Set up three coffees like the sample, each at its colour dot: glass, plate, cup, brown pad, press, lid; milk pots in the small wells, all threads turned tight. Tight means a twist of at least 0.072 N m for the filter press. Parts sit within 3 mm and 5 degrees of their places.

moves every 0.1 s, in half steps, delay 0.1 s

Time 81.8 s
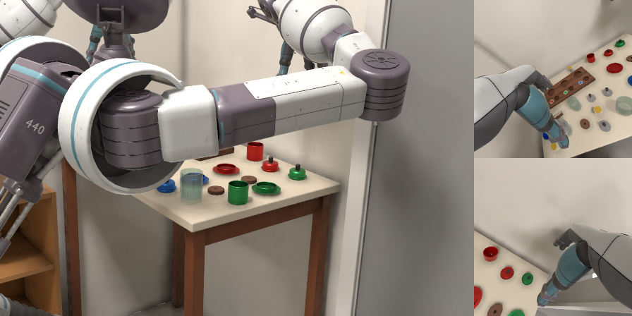C517 R542574667500600500575500566119t521486652i530630654m506630655e569552548 L405568707501600500425501434119t521514652i530370654m506370654e301588671

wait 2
R500502500 L500502500
Re500496498 Le497498495
hold
Re499490496 Le495492493
Re499492496 Le494490491
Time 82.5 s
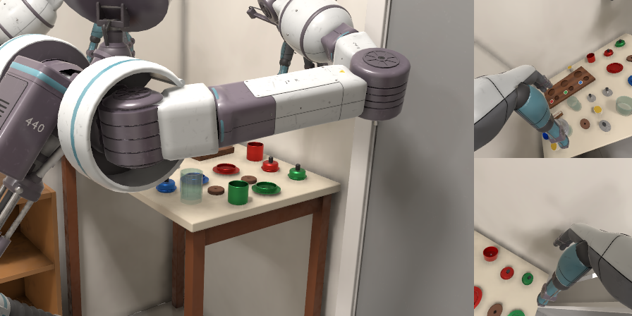C517 R542574667500600500575500566119t521486652i530630654m506630655e568552548 L405568707501600500425501434119t521514652i530370654m506370654e301588670

hold
Re499490496 Le492488488
Re499486494 Le490488486
R500498500e497478491 Le489482484
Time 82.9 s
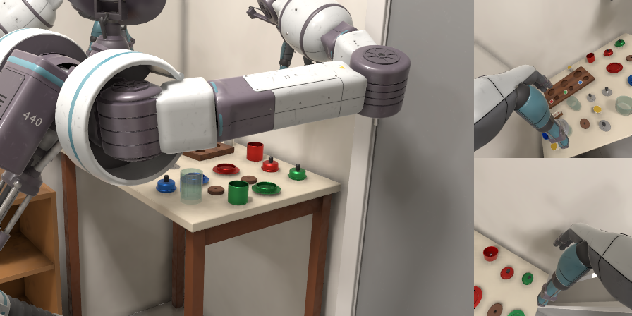C517 R542575667500600500575500566119t521486652i530630654m506630655e568550547 L405568707501600500425501434119t521514652i530370654m506370654e299586669

Re499484494 Le489486484
R500502500e499482494 L500502500e489482484
Re497482493 Le489482484
Re497480493 Le489482482
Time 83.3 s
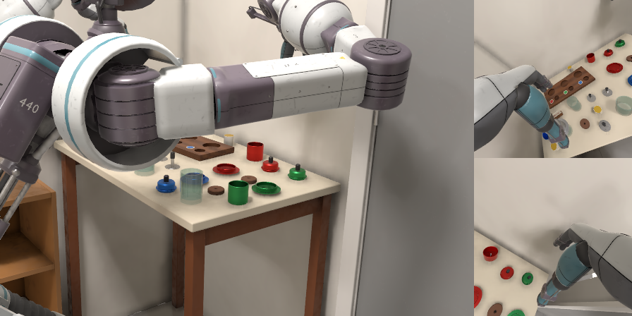C517 R542574667500600500575500566119t521486652i530630654m506630655e568546546 L405568707501600500425501434119t521514652i530370654m506370654e297582666

Re497476493 Le489480482
Re497478493 Le489480482
R500502500e497480493 L500502498e489480482
Re497480493 Le489480482
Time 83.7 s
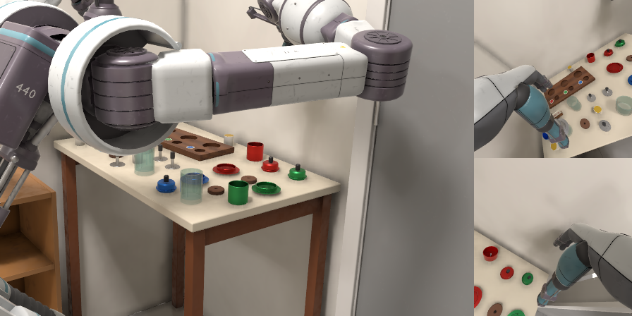C517 R542574667500600500575500566119t521486652i530630654m506630655e567542545 L405568707501600500425501434119t521514652i530370654m506370654e295578662

Re497478493 Le491480482
R500502500e497476493 Le489478480
Re495474493 Le489476480
Re495474493 Le489474480
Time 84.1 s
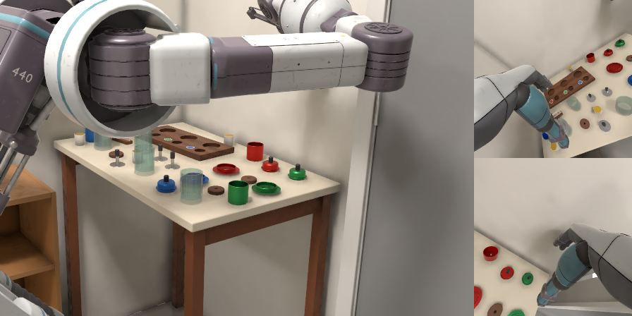C517 R542574667500600500575500566119t521486652i530630654m506630655e566536543 L405568707501600500425501434119t521514652i530370654m506370654e293572657

Re495474493 Le489474480
R500502500e493472493 L498502500e489474480
Re493472493 Le489474480
Re493472495 Le491474480
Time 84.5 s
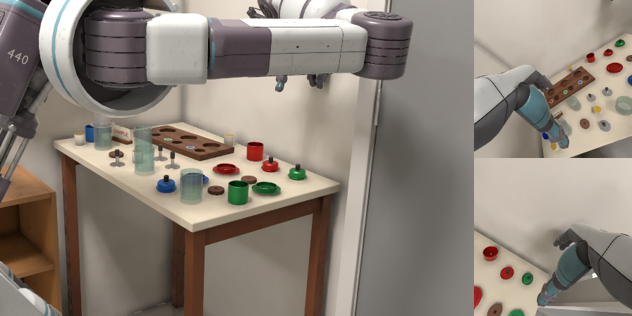C517 R542575667500600500575500566119t521486652i530630654m506630655e566532542 L405568707501600500425501434119t521514652i530370654m506370654e291568655

Re491472494 Le491472482
Re491470494 Le491472482
Re489470494 L500500498e491472482
Re487468494 Le491470482
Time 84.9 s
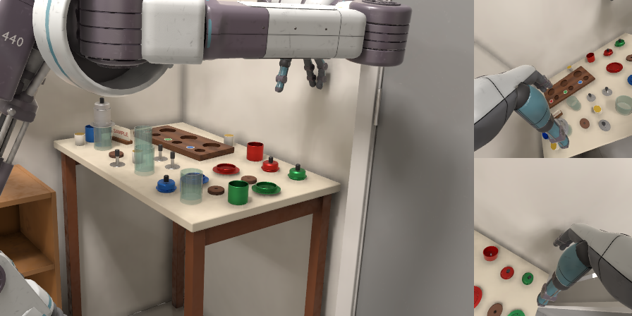C517 R542575667500600500575500566119t521486652i530630654m506630655e564526541 L405568707500600500425501434119t521514652i530370654m506370654e289563651

Re485466493 Le491468482
Re483464493 Le491466484
Re481462493 L500498500e491466484
R500500498e483466493 Le492470488
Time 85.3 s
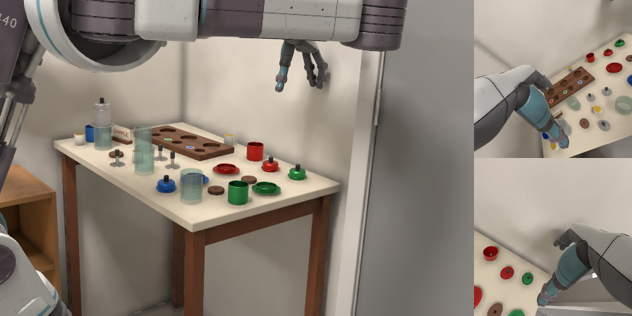C517 R542575667500600500575500566119t521486652i530630654m506630655e560517539 L405568707500600500425500434119t521514652i530370654m506370654e287554647

R500498498e485472495 Le494476491
R500502498e487480496 Le493480493
Re487478496 L500496500e495484493
R500494500e488480498 L500494500e497486495
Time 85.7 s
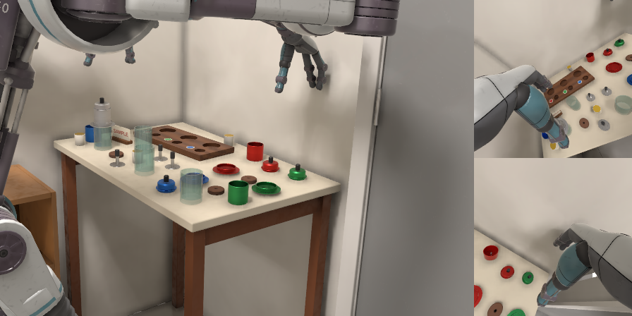C517 R542575667500600500575500566119t521486652i530630654m506630655e558513539 L405569707500600500425500434119t521514652i530370654m506370654e286551646

Re490488498 Le497490495
R500496500
L500496500
Re496494499 L500498500e498496498
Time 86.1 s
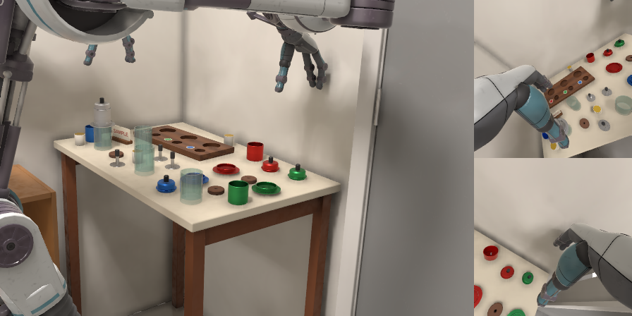C517 R542574667500600500575500566119t521486652i530630654m506630655e556510538 L405568707500600500425501434119t521514652i530370654m506370654e285548645

hold
hold
hold
hold
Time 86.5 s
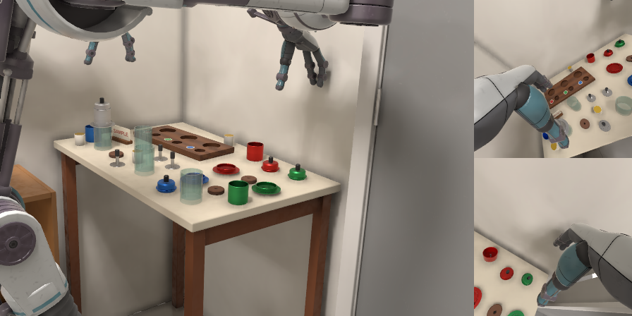C517 R542574667500600500575500566119t521486652i530630654m506630655e555509538 L405568707500600500425500434119t521514652i530370654m506370654e285548645

hold
B501499502
B503494512
B508487529
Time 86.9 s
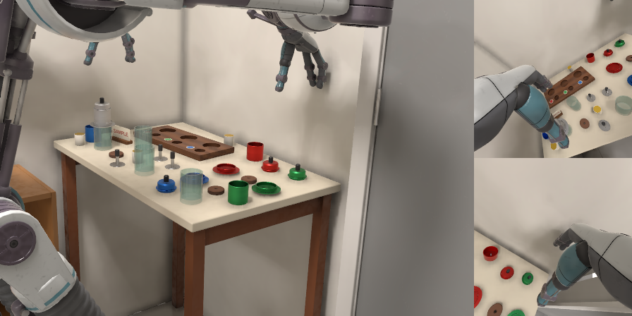C517 R542574667500600500575500566119t521486652i530630654m506630655e555509538 L405568707500600500425501434119t521514652i530370654m506370654e285548645

B514479548
B518473562
B520469569
B520469568
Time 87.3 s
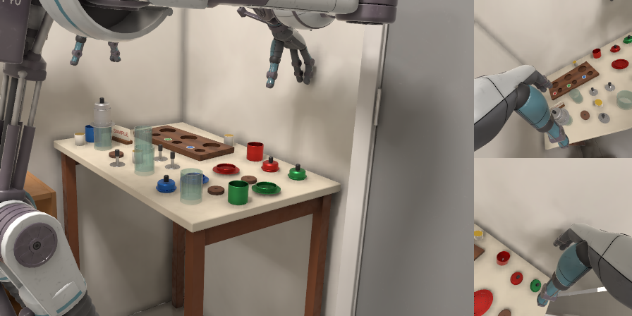C517 R533574680500600500567500574119t521486652i530630654m506630655e562509553 L392568704501600500433501426119t521514652i530370654m506370654e282548628

B519472562
B515478550
B509486533
B504494514
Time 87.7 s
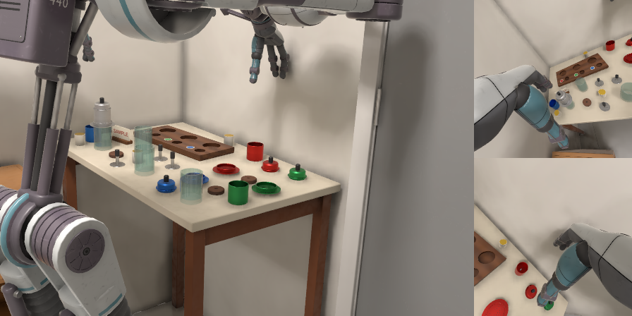C517 R520574698500600500553500585119t521486652i530630654m506630655e569509578 L377568696500600501447501415119t521514652i530370654m506370654e280548602

hold
hold
hold
hold
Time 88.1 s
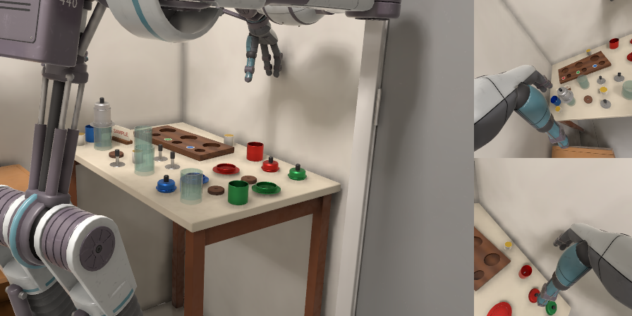C517 R517574700500600500551500586119t521486652i530630654m506630655e570509581 L374568695500600501449501414119t521514652i530370654m506370654e280548599

hold
hold
L500500500i501500500
Li502500500m501500500
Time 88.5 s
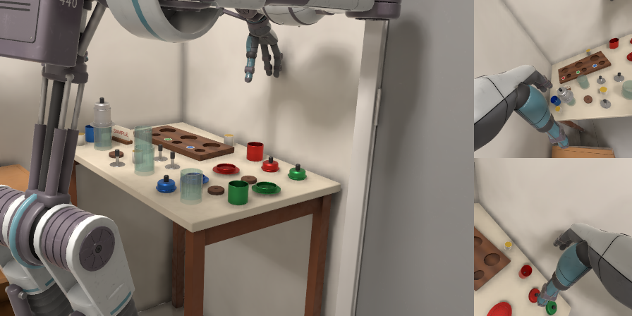C517 R517574700500600500551500586119t521486652i530630654m506630655e570509581 L374568695500600501449501414119t521514652i530370654m506370654e280548599

Li503500500m502500500
R500500500 Lm503500500
hold
hold
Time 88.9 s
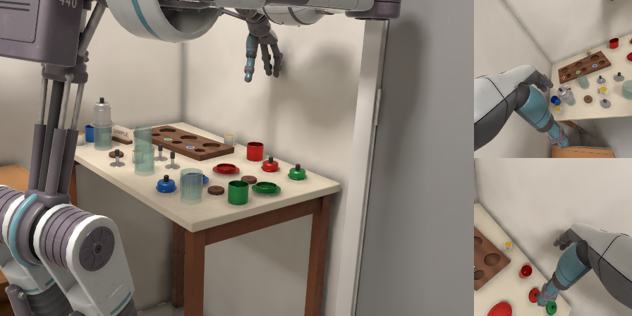C517 R517574700500600500551500586119t521486652i530630654m506630655e570509581 L374568695500600501449501414119t521514652i533371654m508370654e280548599

Li501500500
hold
L500498500t500498501i500505501m500502500
L507488497500502500500t500495501i500508501m500506500
L518486491500506500500t500492501i500510500m500509500
L544510480500516500500t500489501i500510500m500510500
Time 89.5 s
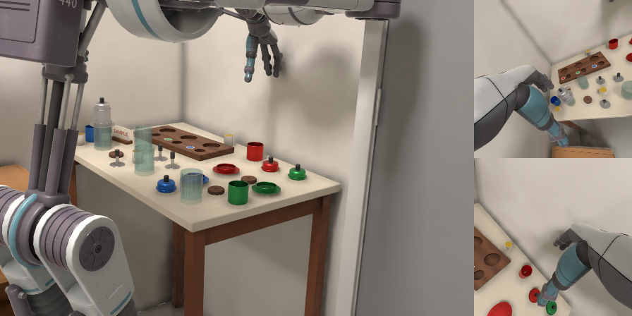C517 R517574700500600500551500586119t521486652i530630654m506630655e570509581 L375566695500600501448501414115t521511652i533377655m509374654e280548599

L567542469500526500500t500488501i500510500m500511500
L580560464500532500500i500505500m500511500
L584566462500534500500i500505500m500505500
L584570462500534498500t500499498m500504500e505466540
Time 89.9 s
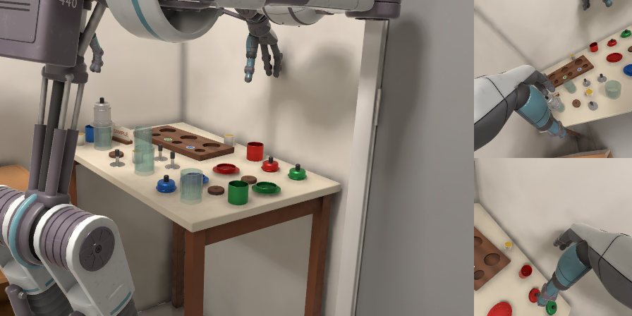C517 R517574700500600500551500586119t521486652i530630654m506630655e570509581 L388575689500600501434500425089t522497655i533388655m509387654e281545603

L584570462498534498500t500500499e504458547
L584570462498534498500t500498499e511450561
L582566464498534498500t500498500i500501500m500502500e520448571
L571560468500530498500t500491501i500504501m500505500
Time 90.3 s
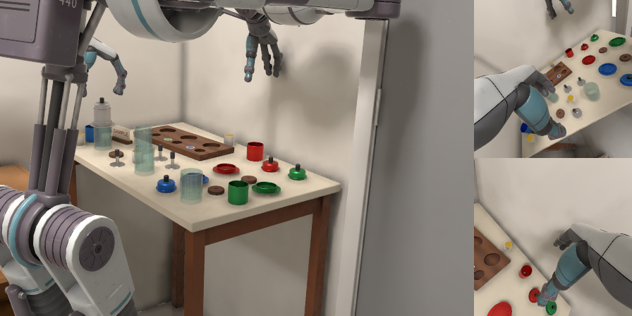C517 R517574700500600500551500586119t521486652i530630654m506630655e570509581 L405589682499600500418499443086t522496653i533390655m509389654e282536613

L558550474500524498500t500498500i500501500m500501500e526514537
L553546477500522498500i500499500m500499500e535580510
L562552471498526498500e548614505
L575562465498530498500t500502500e561616509
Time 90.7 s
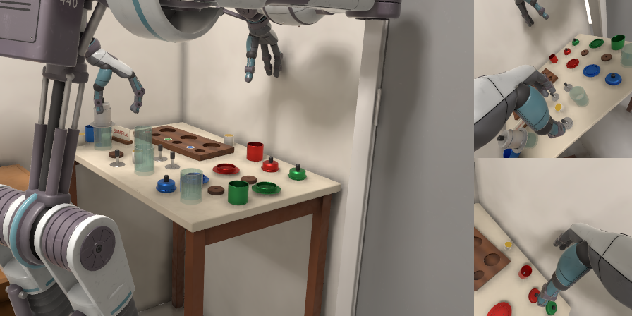C517 R517574700500600500551500586119t521486652i530630654m506630655e570509581 L417599676499600500409499458082t522493653i533391655m509391654e287538622

L582566464500532498500e567604514
L581562468500532498500
L562550473500526500500
L542530483500516498500
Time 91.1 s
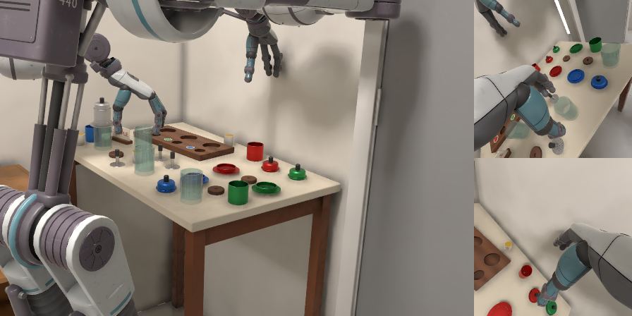C517 R517575700500600500551500586119t521486652i530630654m506630655e570509581 L433612670500600500402500479084t522494653i533390655m509390654e300559625

L518514491500508498500
hold
L498500500500500500500
hold
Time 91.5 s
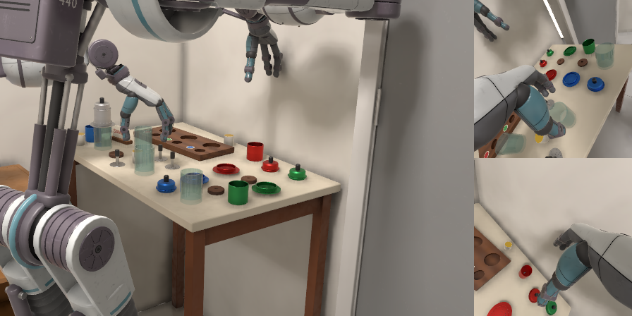C517 R517574700500600500551500586119t521486652i530630654m506630655e570509581 L437615668500600500401500484084t522494653i533390655m509390654e305565626

hold
L502512502t500497500i500502500m500503500
L501524504t500495500i500504500m500505500
L501534504i500504500
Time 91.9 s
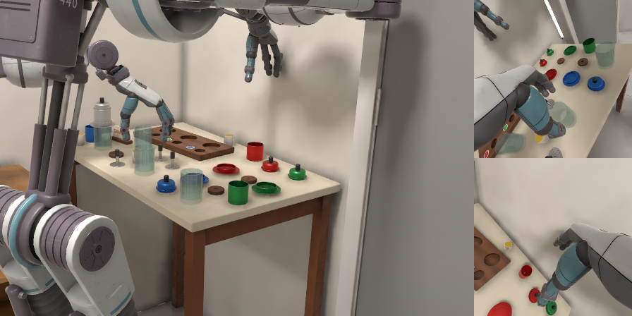C517 R517574700500600500551500586119t521486652i530630654m506630655e570509581 L437617668500600500401500484080t522492653i533392655m509393654e306566625

L501536506t500496500i500504500m500505500
L501534504t500496500i500504500m500505500
L502530500t500496500i500505500m500505500
L500522500t500496500i500505500m500505500
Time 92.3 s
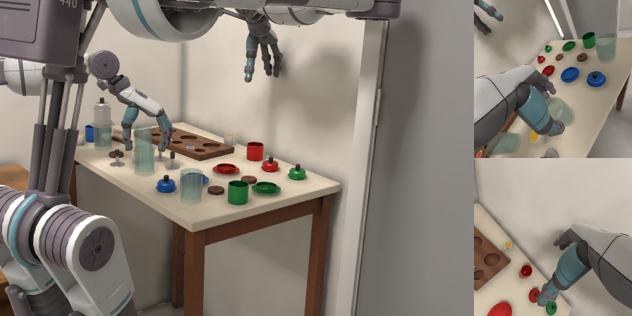C517 R517574700500600500551500586119t521486652i530630654m506630655e570509581 L437623669500600500401500484071t522488653i533396655m509398654e307568624

L500514500t500496500i500505500m500505500
Lt500496500i500505500m500505500
Lt500496500i500505500m500505500
L500500500t500501500i500505500m500505500
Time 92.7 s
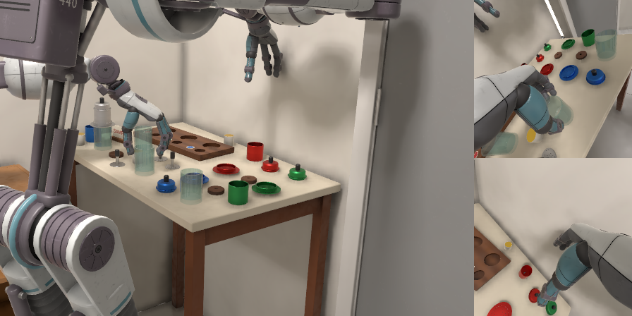C517 R517574700500600500551500586119t521486652i530630654m506630655e570509581 L437626669500600500401500484060t522484653i533403655m509404655e307569623

Li500505500m500505500
Li500505500m500505500
Li500505500m501505500
Li500506500m501505500
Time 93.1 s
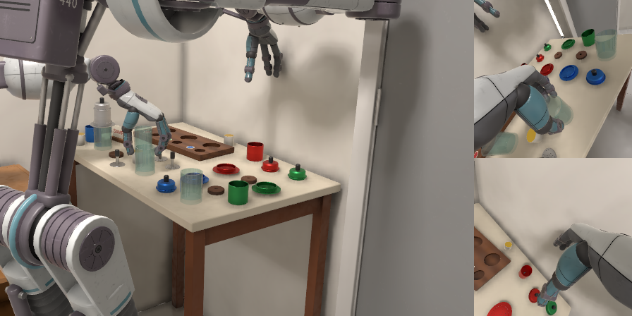C517 R517574700500600500551500586119t521486652i530630654m506630655e570509581 L437626669500600500401500484056t522485653i533409655m509410655e307569623

Li500506500m500505500
Lt500496500i500501500m500501500
Lt500490499i500501499m500501499
Lt500485499i500503499m500503499
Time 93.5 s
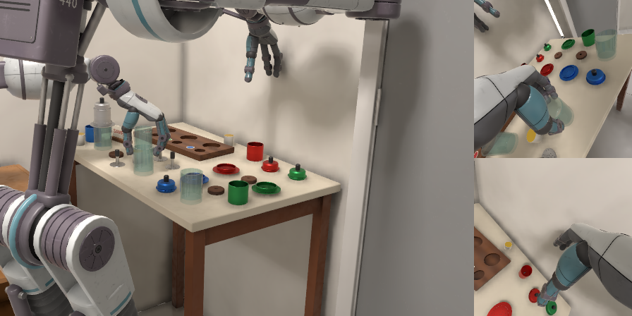C517 R517574700500600500551500586119t521486652i530630654m506630655e570509581 L437626669500600500401500484053t522486653i533412655m509413655e307569623

Lt501486499i500505499m500505498
Lt501486499i499508499m499508498
L500492500
L500478500
L500450502m500507498
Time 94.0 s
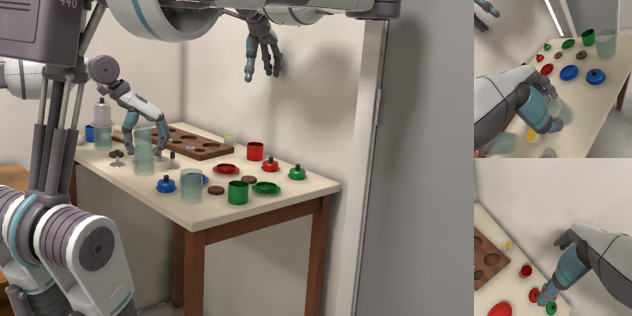C517 R517574700500600500551500586119t521486652i530630654m506630655e570509581 L437625669500600500401500484050t522483653i534412655m509413655e307568624

L501422504
L501402514500498500500
L502400533500492500500
L503414560498488500500
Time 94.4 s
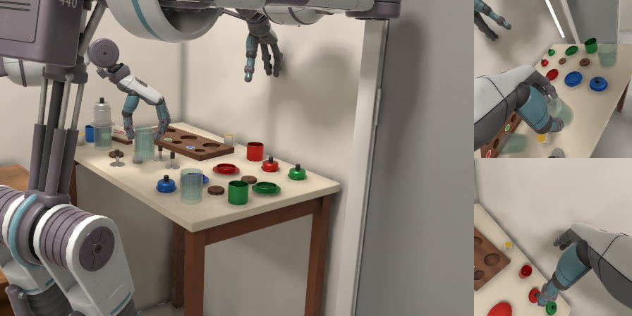C517 R517574700500600500551500586119t521486652i530630654m506630655e570509581 L437612670500600500401500484050t522483653i533412655m509413655e306564627

L507440585498486502500
L508466603500484502500
L508488611500484500500
L506500613500484500500
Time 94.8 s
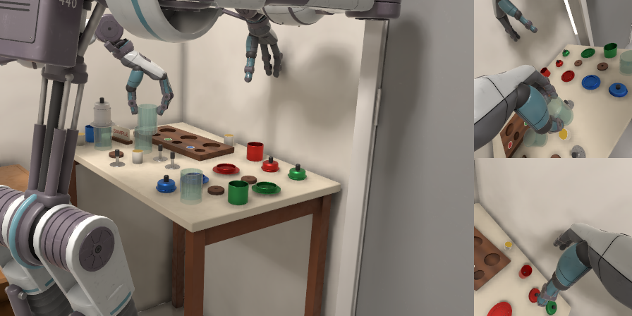C517 R517574700500600500551500586119t521486652i530630654m506630655e570509581 L438599686500600500403500474050t522483653i533412655m509413655e311562635

L506504613500484500500
L508504613502484500500
L508506613502484500500
L508508613504484501500
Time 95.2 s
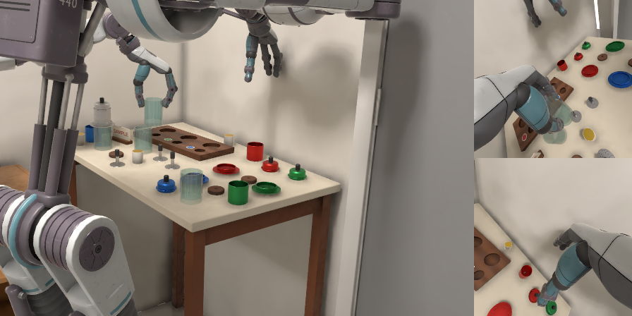C517 R517574700500600500551500586119t521486652i530630654m506630655e570509581 L439599708500600498407500464050t522483653i533412655m509413655e321565641

L506508613504484501500
L506506613502484500500
L506504615502484500500
L508506615504484501500
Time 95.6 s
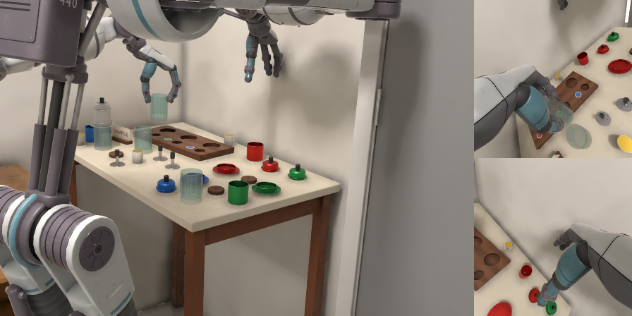C517 R517574700500600500551500586119t521486652i530630654m506630655e570509581 L440600731500600498411499454050t522483653i533412655m509413655e333566649

L508508615504484501500
L508512613504484501500
L506518611502484500500
L506536601504486501500
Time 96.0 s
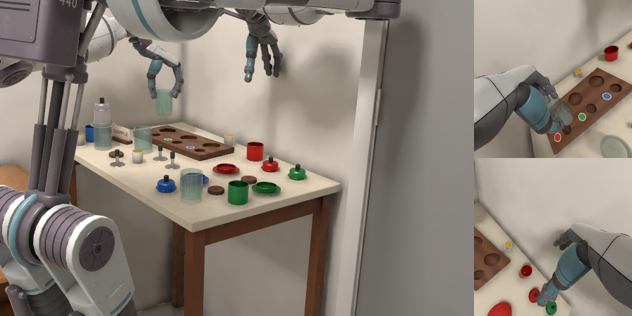C517 R517574700500600500551500586119t521486652i530630654m506630655e570509581 L442601754501600498417500445050t522483653i533412655m509413655e347565657

L505558582504486501500
L503568553504490503500
L501558527
L498534510504498501500
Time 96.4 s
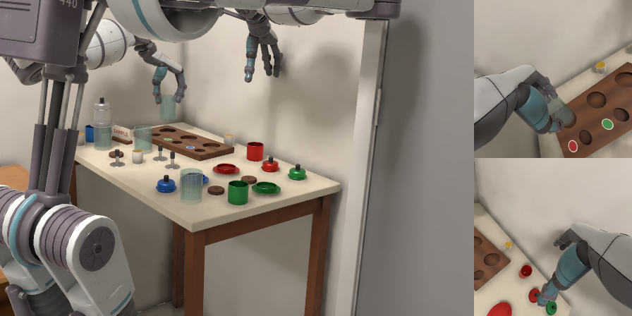C517 R517574700500600500551500586119t521486652i530630654m506630655e570510581 L443611770500600498422499438050t522483653i533412655m509413655e361564662

L498516500
hold
hold
hold
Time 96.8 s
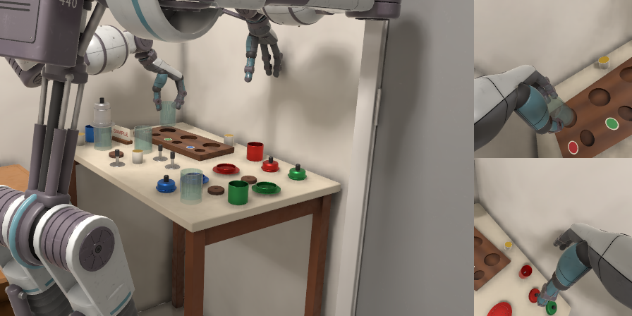C517 R517574700500600500551500586119t521486652i530630654m506630655e570509581 L442616772500600500422500437050t522483653i533412655m509413655e362565661

L500508498
L500516498498500498500
L501522496
L500520498
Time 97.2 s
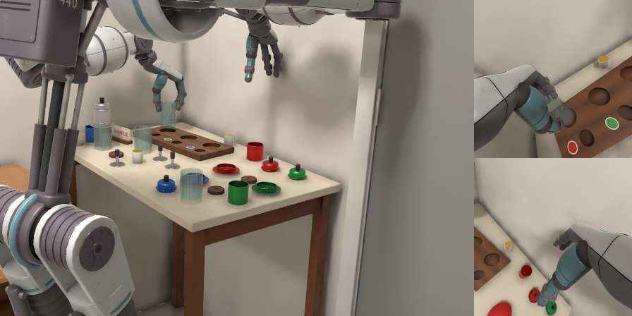C517 R517574700500600500551500586119t521486652i530630654m506630655e570509581 L443617772501600499422500437050t522483653i533412655m509413655e363566661

L498516498
L498514500
L500512500
L500514500
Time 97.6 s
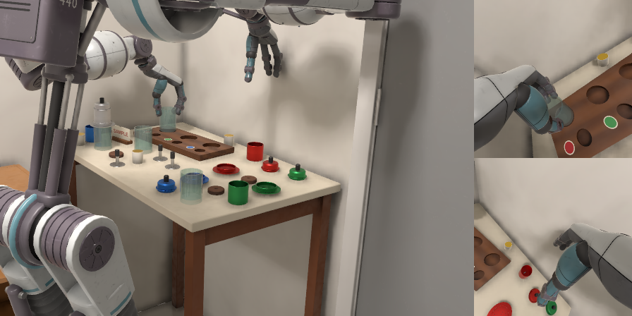C517 R517574700500600500551500586119t521486652i530630654m506630655e570509581 L442621771501600499422500437050t522483653i533412655m509413655e363567660

L500514500
L500514500
hold
hold
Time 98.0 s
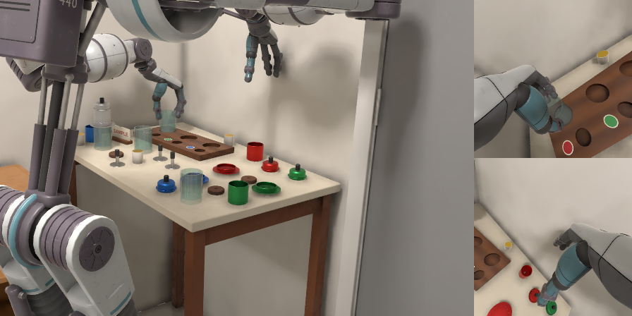C517 R517574700500600500551500586119t521486652i530630654m506630655e570509581 L443624771501600499422500437050t522483653i533412655m509413654e364568660

hold
L500504500t500489499i499505499m500505499
L500504500500498500500t500496500i500502500m500502500
Lt500501500i500499500m500499500
L500502500
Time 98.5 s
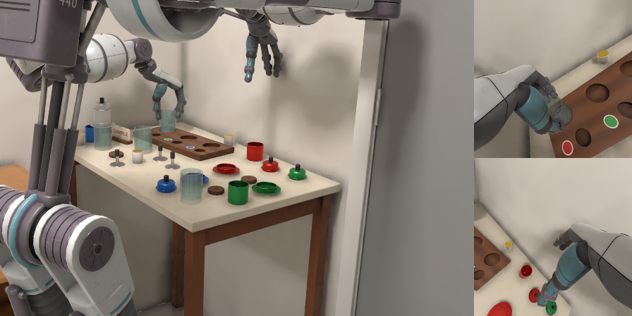C517 R517574700500600500551500586119t521486652i530630654m506630655e570509581 L443624771501600499423500436051t522484653i533412655m509413655e364568660

Lt500501500i500499500m500499500
Li500499500m500499500
L500498500t500503500i500497500m500497500
L500494500t500506500i500492500m500491500
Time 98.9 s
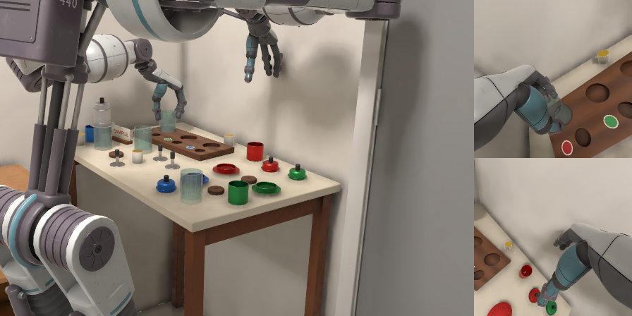C517 R517574700500600500551500586119t521486652i530630654m506630655e570509581 L443624771501600499423500436055t521486653i534410655m509411655e364568659

L500482498t500507500i500487500m500486500
L499468494t500508500i500486500m500485500
L492450474t500508500i500487500m500487500
L483440448
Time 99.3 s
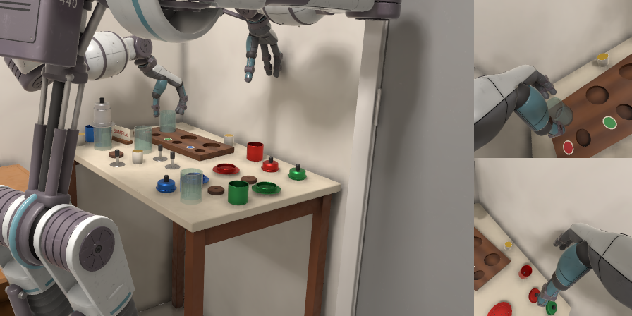C517 R517574700500600500551500586119t521486652i530630654m506630655e570509581 L443620770501600499423500436077t521494654i534396655m509396655e363568660

L476450420t500502500
L471468403t500499500m500498500
L468488395t500498500
L469496393498502502500t500497500
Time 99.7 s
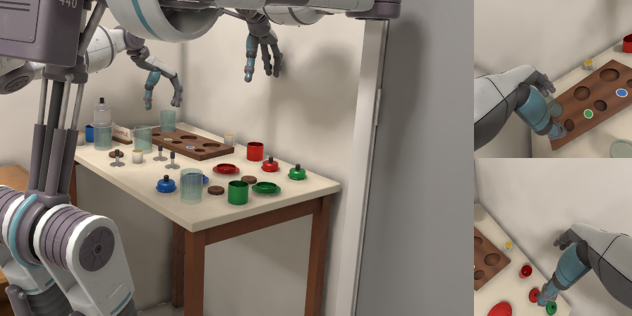C517 R517574700500600500551500586119t521486652i530630654m506630655e570509581 L438611754501600500423501436086t521497654i534390655m509390655e347569654

L469500391
L469502391
L468504395
L471506403
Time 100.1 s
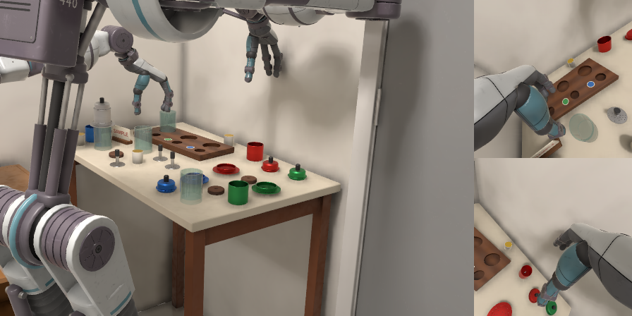C517 R517574700500600500551500586119t521486652i530630654m506630655e570509581 L432611733500600500423500436084t521495653i534390655m509390655e329570643

L482516434
L490524466
L498522489
L500510498500500500500
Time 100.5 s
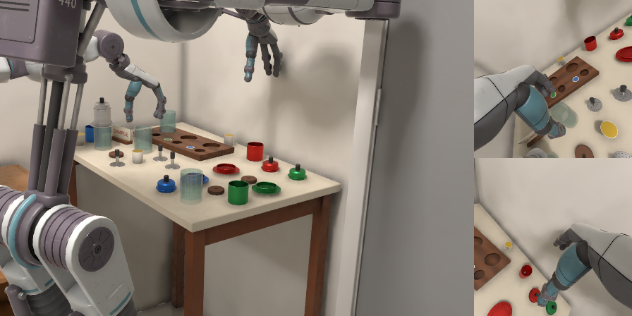C517 R517574700500600500551500586119t521486652i530630654m506630655e570509581 L428614721500600500423500437084t521495653i534390655m509390655e319570635

hold
hold
L498498500
hold
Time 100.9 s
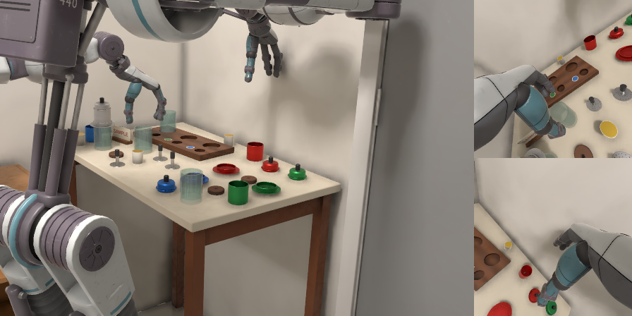C517 R517574700500600500551500586119t521486652i530630654m506630655e570509581 L428615721500600500423500437084t521494654i534390655m509390655e318570635

hold
hold
L500500502
hold
